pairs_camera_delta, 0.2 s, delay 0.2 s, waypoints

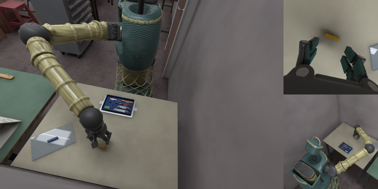R -223 233 687, -10 60 79, -98 -20 2, 74. Base. Camera 776, 10 -59 -80

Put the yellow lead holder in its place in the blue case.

position x=-2 y=+22 z=+8 rotation rx=-0.4 ry=+2.4 rz=+3.2 | base forward=+0 left=+0 turn_left=+0.0
